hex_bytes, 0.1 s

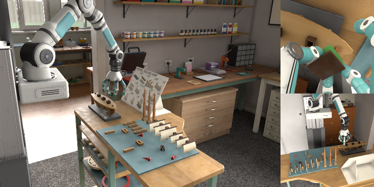R -172 518 1579, -10 99 1, -11 -1 -99, 33, tips 0 -25 147, 68 -22 147, 14 19 147, -14 20 147, -62 -20 146. Base. Camera 703, 0 31 95, 100 -2 0

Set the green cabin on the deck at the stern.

7296E87FA7EC808719E30800800800800800800800800800800800800800800800800800800
